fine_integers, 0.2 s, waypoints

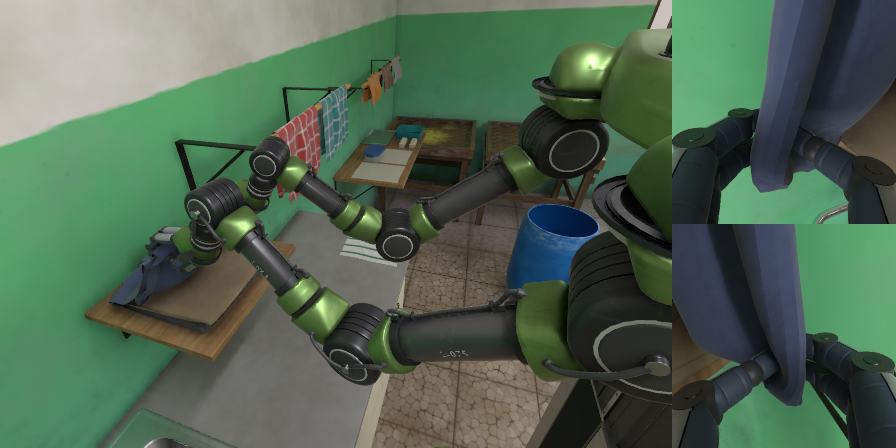R 830 -91 1401, 93 0 -38, 38 0 93, 3, tips 0 -9 142, 12 11 145, -12 12 146. L 829 109 1402, 93 0 -38, -38 0 -93, 3, tips 0 8 141, 12 -13 146, -12 -13 146. Base. Camera 272 515 1838, 30 -77 -56, -94 -33 -5
83022,-9081,140137,14883,14931,10023,314,0,-908,14181,1152,1076,14501,-1151,1157,14556,82900,10938,140165,-14916,14876,-10000,319,0,760,14136,1152,-1270,14602,-1151,-1268,14612,0,0,0

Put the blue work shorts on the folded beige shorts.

81389,-9135,138724,14991,15084,9861,0,0,810,13300,1151,-503,13752,-1152,-522,13791,81206,10957,138760,-14993,14951,-9924,0,0,-942,13236,1152,617,13712,-1152,613,13723,7,-2,0
